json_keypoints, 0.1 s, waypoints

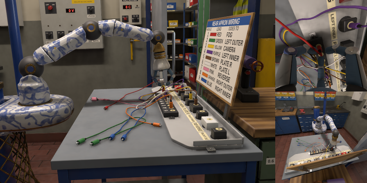R 702 74 924, 12 0 -99, 72 -68 9, 24, tips 0 -20 132, 17 10 133, -17 10 133. Base. Camera 520 -1242 1203, 3 97 -22, 100 -4 -3
{"arm": {"points": [686.9, 74.1, 1042.8, 686.1, 89.2, 921.8, 717.6, 59.4, 925.7], "thumb": [0.0, -19.8, 132.4], "index": [17.2, 9.9, 132.8], "middle": [-17.1, 9.5, 132.5]}, "base": [0.0, 0.0, 0.000]}

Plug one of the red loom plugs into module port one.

{"arm": {"points": [686.9, 73.9, 1038.2, 690.0, 86.1, 917.7, 714.3, 62.8, 920.7], "thumb": [0.0, -14.9, 132.4], "index": [12.3, 6.9, 132.8], "middle": [-13.0, 7.5, 132.5]}, "base": [0.0, 0.3, 0.000]}
